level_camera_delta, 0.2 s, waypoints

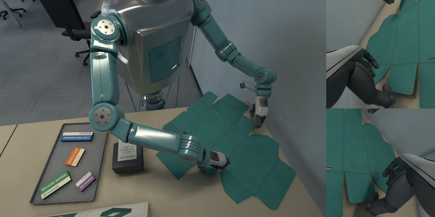R 200 635 196, 9 99 -11, 100 -8 4, 29, tips 20 17 107, 16 79 109, 6 44 74. L 456 635 422, 10 99 -10, 14 9 99, 30, tips 19 -17 107, 16 -79 109, 6 -44 74. Base. Camera 1464, 0 78 62, 100 0 0

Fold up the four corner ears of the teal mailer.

R491506492500500500507t497495505i499503505m500500501 L509505508500500500506t497505506i500497504m500500500 B500500500
